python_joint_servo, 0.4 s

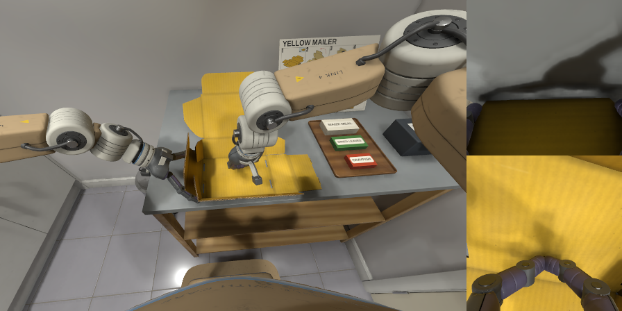R joints 102 2 -109 97 -69 -12 83, 424 -54 838, 32 6 -94, -20 98 0, 0, tips 0 -5 144, 0 4 145. L joints 88 39 -108 100 -30 15 -26, 396 81 836, -1 -71 -70, 100 0 -1, 126, tips 0 82 141, 0 -75 145. Torso joints 441. Base. Head -5 52. Camera 102 -5 1304, 62 -5 -79, -8 -100 0
right.servo_j([1.775, 0.032, -1.898, 1.700, -1.196, -0.213, 1.456])
right.gripper.move(0.000)
right.move_thumb(0.000, -0.005, 0.144)
right.move_index(0.000, 0.004, 0.145)
left.servo_j([1.540, 0.678, -1.893, 1.753, -0.526, 0.268, -0.450])
left.gripper.move(0.126)
left.move_thumb(0.000, 0.082, 0.141)
left.move_index(0.000, -0.075, 0.145)
torso.move(0.441)
base.move(0.000, 0.000, 0.000)
head.move(-0.079, 0.901)

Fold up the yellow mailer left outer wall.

right.servo_j([1.761, 0.031, -1.905, 1.692, -1.183, -0.219, 1.447])
right.move_thumb(0.000, 0.020, 0.129)
right.move_index(0.000, -0.033, 0.119)
left.servo_j([1.540, 0.676, -1.893, 1.752, -0.527, 0.268, -0.450])
left.gripper.move(0.112)
left.move_thumb(0.000, 0.043, 0.152)
left.move_index(0.000, -0.019, 0.150)
